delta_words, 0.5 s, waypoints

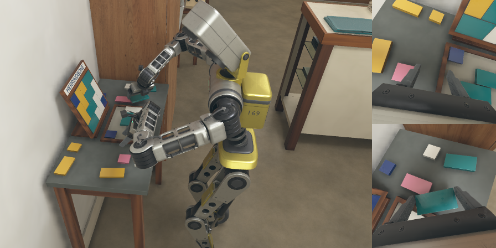R -197 959 1401, -28 83 47, 86 0 51, 98. L -220 963 1055, -59 81 2, 2 -1 100, 66. Base. Camera 1017, 4 63 77, 100 -6 0

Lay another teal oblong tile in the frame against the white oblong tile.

R left 55 near 57 ccw 29 close 6 L left 34 down 3 near 149 ccw 3 tipright 2 B500500500
